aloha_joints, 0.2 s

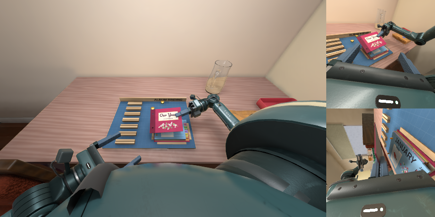R joints 1 37 7 85 -66 91 -10, 402 -275 882, 15 96 -22, 17 -25 -95, 2. L joints 18 55 -56 142 -136 19 1, 295 3 983, 32 -93 -20, -95 -33 1, 110. Torso joints 404. Base. Head -27 46. Camera 101 -36 1332, 62 -31 -72, -45 -89 0
[0.317, 0.965, -0.985, 2.472, -2.377, 0.332, 0.013, 1.00, 0.026, 0.648, 0.129, 1.489, -1.157, 1.582, -0.172, 0.02, 0.404, 0.000, 0.000, 0.000, -0.466, 0.811]

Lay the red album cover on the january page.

[0.316, 0.965, -0.985, 2.472, -2.377, 0.332, 0.013, 1.00, -0.014, 0.659, 0.128, 1.461, -1.108, 1.599, -0.077, 0.00, 0.404, 0.000, 0.000, 0.000, -0.465, 0.810]
